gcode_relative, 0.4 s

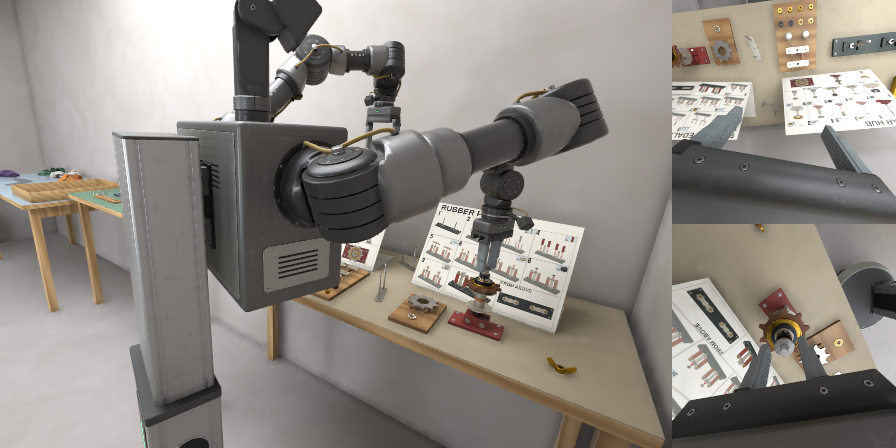R 589 -197 180, 0 0 -100, -100 4 0, 38. L 592 226 452, 0 0 -100, 0 100 0, 110. Base. Camera -195 -588 488, 58 77 -27, 80 -59 5

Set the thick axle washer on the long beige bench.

T1 G91 G1 X0.1 Y-0.1 Z-0.3 A0.0 B0.0 C0.0 S14.8
